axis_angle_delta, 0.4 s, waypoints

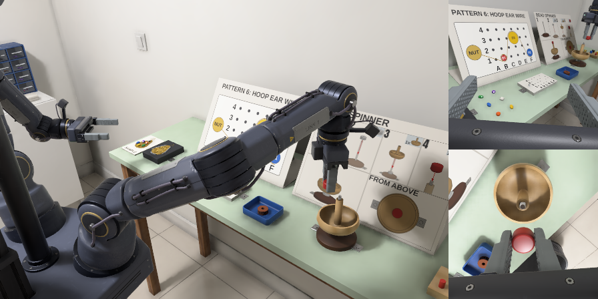R 384 -620 174, 1 1 -100, -86 -50 -1, 26. L 379 110 202, 50 -86 -7, -86 -50 2, 110. Camera -409 -814 696, 75 46 -46, 49 -87 -7

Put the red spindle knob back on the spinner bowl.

right position: 1.3 -2.8 -1.6; rotation: -0.20 0.14 -0.97 1.1; gripper: 0.0
left position: 0.0 0.0 0.0; rotation: -0.58 -0.67 -0.47 0.1
